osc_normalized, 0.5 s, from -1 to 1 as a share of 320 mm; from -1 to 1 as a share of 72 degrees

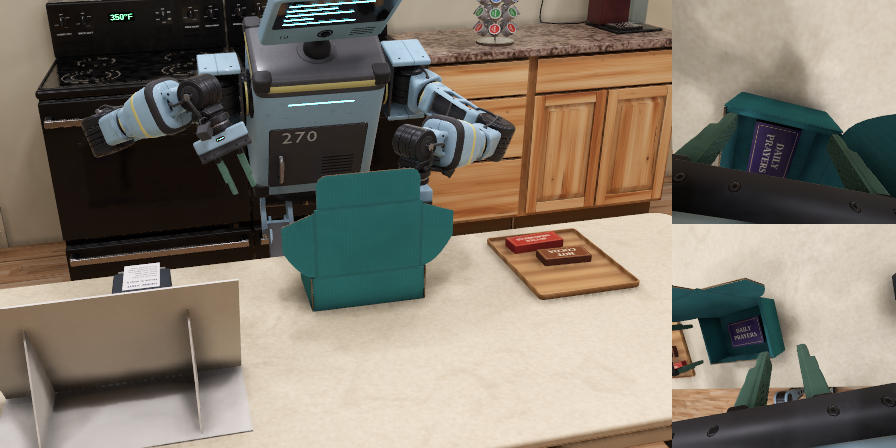R 520 -235 999, 26 33 -91, 0 -94 -35, 31. L 555 129 861, 1 0 -100, 100 1 1, 104. Base. Camera 2013 -328 1559, -90 17 -40, 20 98 -3

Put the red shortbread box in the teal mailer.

[0.000, 0.000, 0.000, 0.000, 0.000, 0.000, 0.45, -0.034, 0.435, -0.003, 0.005, -0.001, 0.014, -0.88, 0.000, 0.000, 0.000]
